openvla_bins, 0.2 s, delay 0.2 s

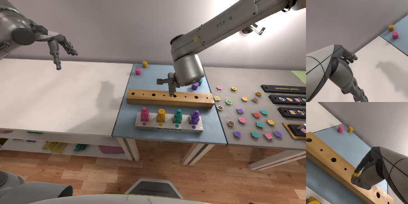R 88 -47 590, 0 63 78, -3 -78 63, 1, tips 17 39 134, 17 66 135, 7 48 69, -11 45 61. L -396 -197 557, 0 64 77, -7 77 -64, 104, tips 9 10 133, 25 -112 135, 6 -113 135, -11 -113 131. Base. Camera 538, 0 -64 -77

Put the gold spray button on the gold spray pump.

116 146 109 128 128 128 0 128 128 128 128 128 128 128 128 128 128 128 128 128 128 128 128 128 128 255 128 128 128 128 128 128 128 128 128 128 128 128 128 128 128
